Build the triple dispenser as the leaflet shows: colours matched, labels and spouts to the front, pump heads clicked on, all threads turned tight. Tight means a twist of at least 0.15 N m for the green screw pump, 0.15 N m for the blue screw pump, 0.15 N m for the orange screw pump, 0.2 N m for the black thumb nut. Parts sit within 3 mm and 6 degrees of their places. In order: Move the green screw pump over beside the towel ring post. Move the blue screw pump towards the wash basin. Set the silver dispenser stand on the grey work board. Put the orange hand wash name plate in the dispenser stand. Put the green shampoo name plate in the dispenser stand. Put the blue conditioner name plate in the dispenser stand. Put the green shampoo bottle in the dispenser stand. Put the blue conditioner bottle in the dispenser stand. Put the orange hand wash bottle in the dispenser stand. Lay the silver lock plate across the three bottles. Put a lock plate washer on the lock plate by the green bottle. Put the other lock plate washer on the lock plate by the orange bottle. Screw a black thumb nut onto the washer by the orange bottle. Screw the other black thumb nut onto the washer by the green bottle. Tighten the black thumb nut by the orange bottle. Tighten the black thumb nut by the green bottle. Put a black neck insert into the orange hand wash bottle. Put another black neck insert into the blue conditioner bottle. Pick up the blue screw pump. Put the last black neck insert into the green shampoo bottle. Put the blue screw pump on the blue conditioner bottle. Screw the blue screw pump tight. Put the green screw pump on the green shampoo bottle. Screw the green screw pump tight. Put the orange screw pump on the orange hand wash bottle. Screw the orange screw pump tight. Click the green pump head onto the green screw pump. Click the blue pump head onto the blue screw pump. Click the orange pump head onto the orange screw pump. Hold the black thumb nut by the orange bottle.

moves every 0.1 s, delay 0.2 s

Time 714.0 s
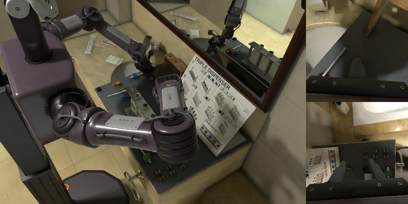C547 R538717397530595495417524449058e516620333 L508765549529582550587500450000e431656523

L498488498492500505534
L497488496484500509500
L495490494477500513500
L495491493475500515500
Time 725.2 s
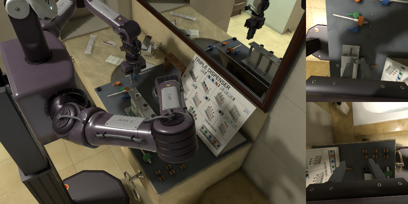C547 R538717397530595495417524449058e516620333 L483723488501600501587499550017e424627526

L498514497
L498510500
hold
hold
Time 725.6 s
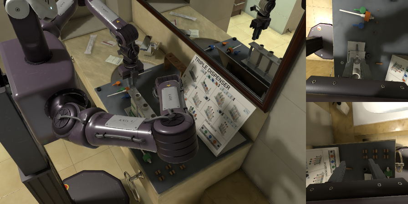C547 R538717397530595495417524449058e516620334 L481725482500600500587500550017e427626524

hold
L500501499
L500504499
L499507500
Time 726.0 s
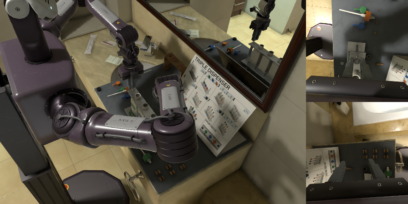C547 R538717397530595495417524449058e516620334 L480726482500600500587500550017e427627524

L499507500
L499507500
L499506500
L499504500
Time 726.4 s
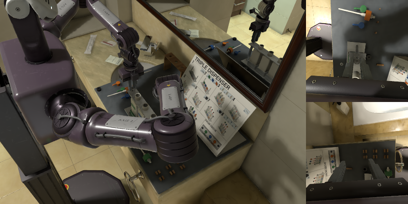C547 R538717397530595495417524449058e516620334 L481729482500600500587500550017e428629524

hold
hold
hold
hold
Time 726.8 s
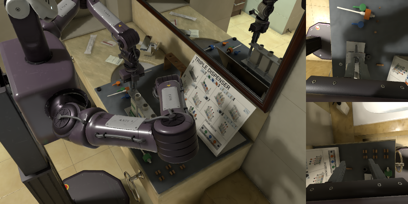C547 R538717396530595495417524449058e516620333 L482730482500600500587500550010e429629524

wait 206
L496501500
L496500500500500500511
hold
hold
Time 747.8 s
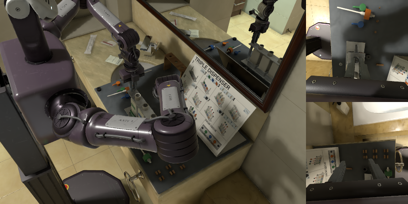C547 R538717397530595495417524449058e516620334 L482730482501600500587499550010e428629524

hold
hold
hold
hold
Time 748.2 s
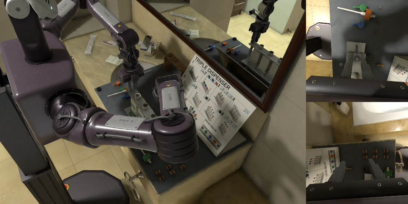C547 R538717397530595495417524449058e516620333 L481730482501600500587499550021e428629524

hold
hold
L498491499500503499500
L497483497499509497500
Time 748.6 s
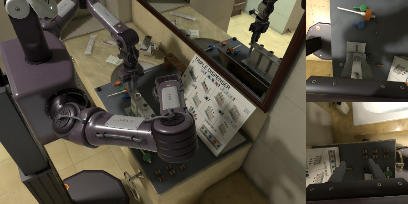C547 R538717397530595495417524449058e516620334 L481730482500600500587500550021e428629524

L495484491497522493500e482490506
L494489486496534488479
L493494484497539485500
L492498484499540483500
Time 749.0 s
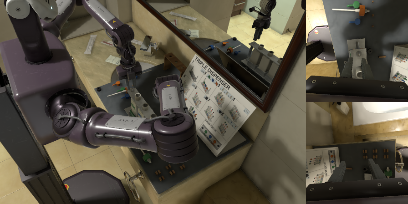C547 R538717397530595495417524449058e516620333 L480724479508600496596494527021e424626526

L493500484501540482500e470508510
L493501484503540481500e469509509
L493504483505540479500e467521509
L492509484507538479500e466528508
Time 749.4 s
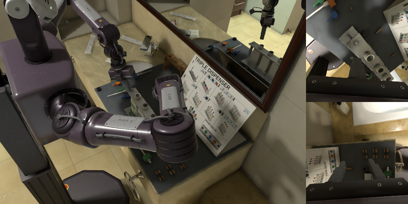C547 R538717397530595495417524449058e516620333 L477724472527595485590469468000e410628531

L493516485509535479500e471526505
L493522486510532478500e477524503
L493526486510530479500
L494530486511528479500
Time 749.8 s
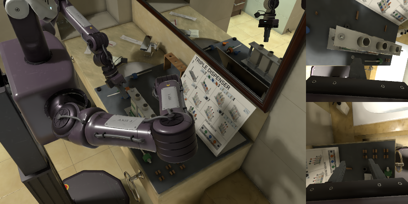C547 R538717397530595495417524449058e516620334 L474729465545586474545453424000e396638534

L494532487512527478500
L493533488514526477500
L492534487515526476500
L492533486516524476500e506535495
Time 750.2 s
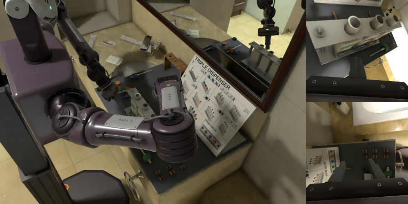C547 R538717397530595495417524449058e516620334 L472742460558574466494462408000e391648534

L493530487515521477500e499539492
L494522490511515482500e496530493
L496513494508510489500e497519494
L498506496504505494500e498509497
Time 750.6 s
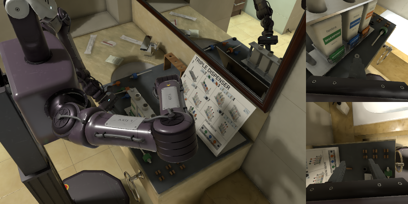C547 R538717397530595495417524449058e516620334 L469756454569561460456492411000e392663532

hold
hold
hold
L509500494e505506499
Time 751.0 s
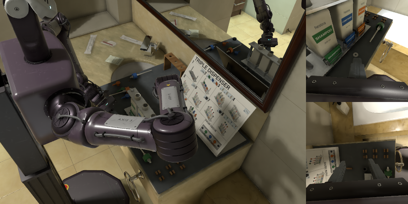C547 R538717397530595495417524449058e516620334 L468759453571557459450500414000e391668530

L518501489e509513496
L520505487e510517494
L521509486e514519492
L520512487
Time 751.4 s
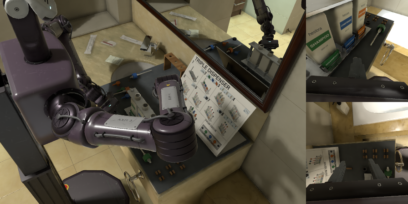C547 R538717397530595495417524449058e516620334 L474759450571557459450500414000e393671529

L516513489
L509511493
L503508497
L499504500
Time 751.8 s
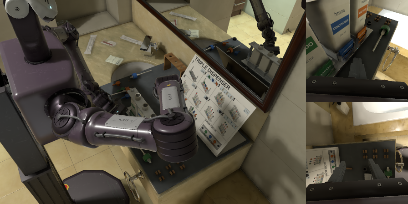C547 R538717397530595495417524449058e516620334 L482765445571557459450500414000e400679526

hold
L494501503
L488501506
L483501509
